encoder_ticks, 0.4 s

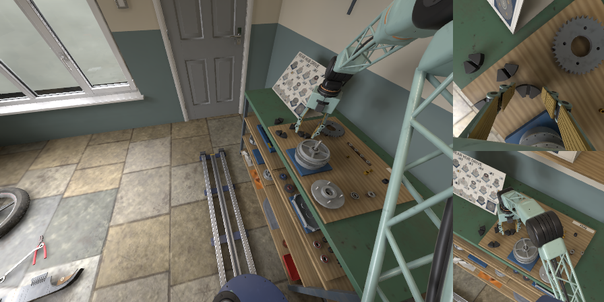R joints -35 48 81 0 51 13, 774 522 51, 0 0 -100, 37 -93 0, 77. Torso joints 42. Camera 25 272 647, 38 52 -77, 81 -59 0
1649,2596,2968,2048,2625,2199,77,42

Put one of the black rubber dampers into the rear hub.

1650,2596,2968,2049,2625,2198,66,42
